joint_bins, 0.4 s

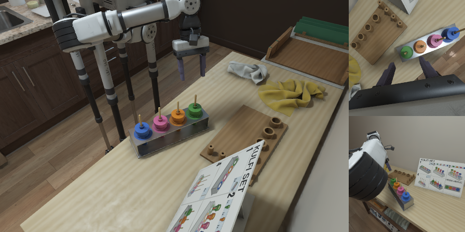R joints 84 106 -63 132 -76 97 84, 593 -97 1098, 24 -15 -96, -53 -85 0, 64. Torso joints 647. Base. Camera 970 -626 1553, -46 53 -71, 76 65 -2

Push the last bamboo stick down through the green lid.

136 134 152 133 150 138 133 255 127 128 128 128
